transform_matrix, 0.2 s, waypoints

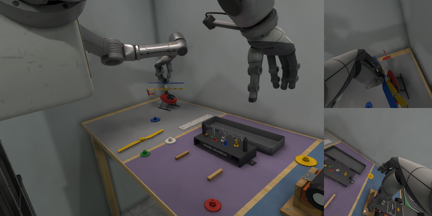R 482 -214 273, 0 0 -100, 100 0 0, 104, tips 9 -10 133, 25 112 135, 7 113 135, -11 113 131. L 676 505 173, 0 0 -100, 42 -91 0, 14, tips 16 -35 134, 26 -66 135, 6 -64 134, -11 -47 60. Base. Camera 37 -474 424, 49 80 -34, 83 -55 -12
right matrix: -0.001 1.000 -0.002 0.482 1.000 0.001 -0.001 -0.214 -0.001 -0.002 -1.000 0.273; gripper: 0.104; thumb: 0.009 -0.010 0.133; index: 0.025 0.112 0.135; middle: 0.007 0.113 0.135; ring: -0.011 0.113 0.131
left matrix: 0.906 0.423 0.000 0.676 0.423 -0.906 0.001 0.505 0.001 -0.001 -1.000 0.173; gripper: 0.014; thumb: 0.016 -0.035 0.134; index: 0.026 -0.066 0.135; middle: 0.006 -0.064 0.134; ring: -0.011 -0.047 0.060
base: 0.000 0.000 0.000

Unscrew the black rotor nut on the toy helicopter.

right matrix: -0.001 1.000 -0.002 0.482 1.000 0.001 0.000 -0.214 0.000 -0.002 -1.000 0.273
left matrix: 0.922 0.387 -0.001 0.676 0.388 -0.922 0.001 0.505 0.000 -0.001 -1.000 0.174; gripper: 0.016; thumb: 0.016 -0.033 0.134; index: 0.026 -0.069 0.135; middle: 0.006 -0.067 0.134; ring: -0.011 -0.046 0.060
